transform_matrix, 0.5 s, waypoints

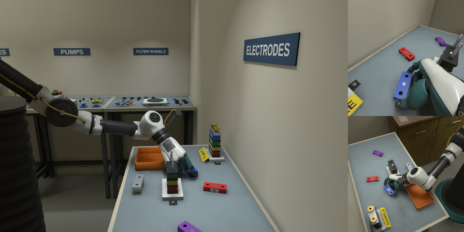R 610 -473 18, 51 -14 -85, -28 -96 -1, 46, tips 15 5 124, 15 87 125, 6 45 63, -10 42 56, -22 42 51. Base. Camera 110 -1108 432, 54 80 -26, 83 -56 0
matrix: 0.812 -0.279 0.513 0.610 -0.241 -0.960 -0.142 -0.473 0.532 -0.008 -0.847 0.018; gripper: 0.046; thumb: 0.015 0.005 0.124; index: 0.015 0.087 0.125; middle: 0.006 0.045 0.063; ring: -0.010 0.042 0.056; little: -0.022 0.042 0.051
base: 0.000 0.000 0.000

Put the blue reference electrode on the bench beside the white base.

matrix: 0.812 -0.280 0.512 0.609 -0.241 -0.960 -0.142 -0.473 0.532 -0.008 -0.847 0.017; gripper: 0.049; thumb: 0.015 0.002 0.124; index: 0.015 0.091 0.125; little: -0.021 0.042 0.051
